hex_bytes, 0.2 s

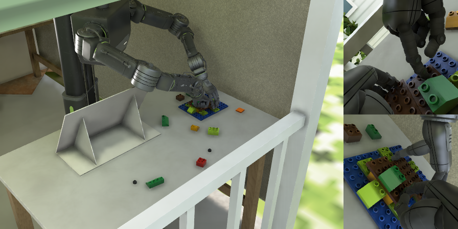R 121 1033 1617, -6 100 -8, 56 10 82, 0, tips 28 65 79, 24 92 102, 5 34 54, -8 32 50, -18 31 46. L 169 1045 1712, 0 100 0, -66 0 75, 81, tips 13 13 102, 18 -91 104, 4 -90 105, -11 -90 102, -24 -85 88. Base. Camera 1077, 0 55 84, 100 0 0

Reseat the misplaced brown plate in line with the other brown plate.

800800800800800800FFE80080080080A80380C8008008008008008008008008008008008008008008001108027C07EA80082C8048008187FC80C82C810800800800800800800
